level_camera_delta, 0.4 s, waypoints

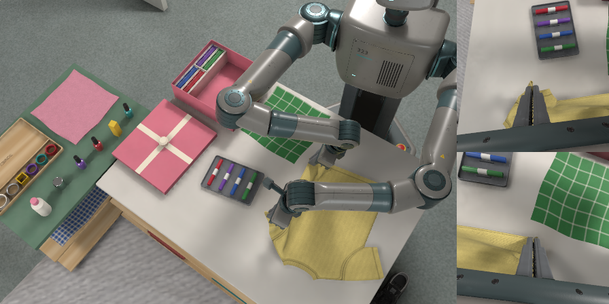R 167 1473 709, -29 95 14, 43 -1 90, 3. L 19 1424 505, -29 95 14, 43 -1 90, 3. Base. Camera 1527, -7 89 45, 100 8 0

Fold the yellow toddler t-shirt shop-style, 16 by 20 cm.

R518490491508500514499 L538478480508500515499 B500500500
